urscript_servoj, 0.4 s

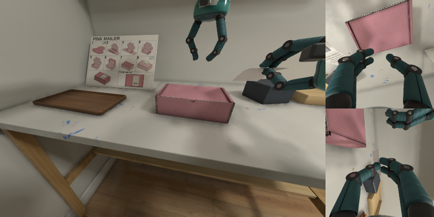R joints 46 74 -46 141 -11 -58 88, 515 -177 950, 93 29 -23, 24 -1 97, 0, tips 0 -7 144, 12 7 146, -12 7 146. L joints 110 19 -54 49 -104 105 120, 592 -26 976, 0 0 -100, 38 93 0, 28, tips 0 23 146, 12 -21 147, -12 -22 147. Torso joints 426. Base. Head 12 28. Camera 191 19 987, 86 18 -47, 21 -98 0
servoj([0.7982, 1.2838, -0.7958, 2.4629, -0.1994, -1.0056, 1.5280]) # right
rq_move(255) # right
set_thumb([0.000, -0.007, 0.144]) # right
set_index([0.012, 0.007, 0.146]) # right
set_middle([-0.012, 0.007, 0.146]) # right
servoj([1.9277, 0.3287, -0.9349, 0.8633, -1.8190, 1.8339, 2.0904]) # left
rq_move(199) # left
set_thumb([0.000, 0.023, 0.146]) # left
set_index([0.012, -0.021, 0.147]) # left
set_middle([-0.012, -0.022, 0.147]) # left
set_torso([0.426])
set_base([0.000, 0.000, 0.0000])
set_head([0.2102, 0.4866])

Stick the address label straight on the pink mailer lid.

servoj([0.9360, 0.9559, -0.9334, 2.4677, -0.2592, -1.3401, 1.3717]) # right
set_thumb([0.000, -0.001, 0.142]) # right
set_index([0.012, 0.002, 0.144]) # right
set_middle([-0.012, 0.003, 0.144]) # right
servoj([1.9262, 0.3289, -0.9349, 0.8633, -1.8189, 1.8327, 2.0900]) # left
set_index([0.012, -0.022, 0.147]) # left
